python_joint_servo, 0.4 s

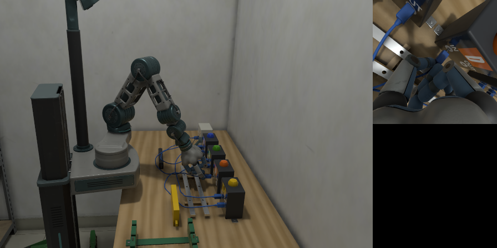R joints -73 115 26 132 -15 -2 61, 458 -41 58, 47 -8 -88, -18 -98 0, 5, tips 0 -12 158, -23 0 98, 0 12 158, 10 0 138. Torso joints 585. Base. Camera 7 -1229 770, 28 90 -34, 96 -28 4
arm.servo_j([-1.278, 2.008, 0.454, 2.298, -0.254, -0.043, 1.062])
arm.gripper.move(0.005)
arm.move_thumb(0.000, -0.012, 0.158)
arm.move_index(-0.023, 0.000, 0.098)
arm.move_middle(0.000, 0.012, 0.158)
arm.move_ring(0.010, 0.000, 0.138)
torso.move(0.585)
base.move(0.000, 0.000, 0.000)

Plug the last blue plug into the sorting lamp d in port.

arm.gripper.move(0.002)
arm.move_thumb(0.000, -0.010, 0.157)
arm.move_index(-0.023, 0.000, 0.099)
arm.move_middle(0.000, 0.011, 0.157)
arm.move_ring(0.011, 0.000, 0.137)
